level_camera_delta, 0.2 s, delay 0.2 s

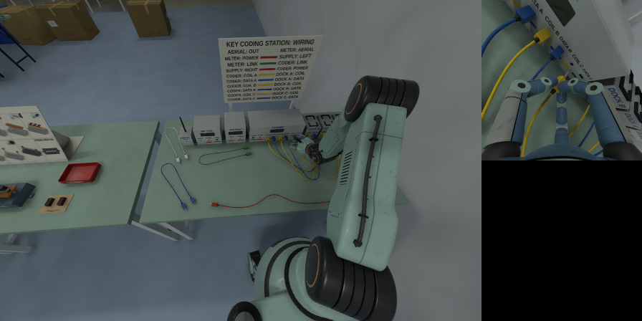R 319 710 601, -15 59 79, 91 -23 34, 6, tips 0 -16 145, 2 1 139, -13 7 145. Base. Head -11 56. Camera 767, 0 83 55, 100 0 0

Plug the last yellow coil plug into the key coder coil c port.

R500503503501501499494t500509496i505502503m507488494 B500500500
